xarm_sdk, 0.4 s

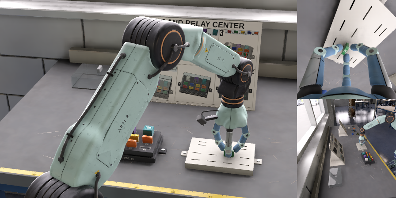R 517 -208 41, 0 0 -100, 99 13 0, 24, tips 0 -20 146, 17 10 147, -17 10 147. Base. Camera -665 -417 844, 82 31 -47, 34 -94 -3
arm.set_servo_cartesian([516.6, -208.4, 41.2, 179.9, -0.2, 97.2])
arm.set_gripper_position(143)
arm.move_thumb(0.0, -19.8, 146.4)
arm.move_index(17.4, 10.2, 146.6)
arm.move_middle(-17.4, 9.8, 146.9)
base.move(0.0, 0.0, 0.0)

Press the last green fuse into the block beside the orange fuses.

arm.set_servo_cartesian([516.6, -208.0, 41.6, 179.9, -0.2, 97.2])
arm.set_gripper_position(69)
arm.move_thumb(0.0, -13.4, 146.4)
arm.move_index(11.4, 6.6, 146.7)
arm.move_middle(-10.5, 5.8, 147.0)
